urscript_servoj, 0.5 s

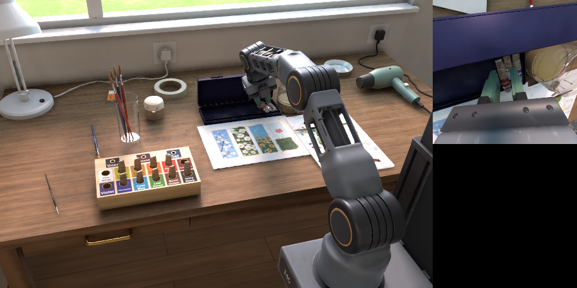R joints 87 54 56 -20 60 8, 35 -641 45, -28 -20 -94, -96 -2 29, 22. Torso joints 331. Base. Camera 525 496 794, -23 -76 -61, -96 27 3
servoj([1.5238, 0.9418, 0.9710, -0.3442, 1.0558, 0.1453])
rq_move(194)
set_torso([0.331])
set_base([0.000, 0.000, 0.0000])

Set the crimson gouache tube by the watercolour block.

servoj([1.5152, 0.9592, 0.9887, -0.3768, 1.0247, 0.1726])
set_base([0.000, 0.000, 0.0003])
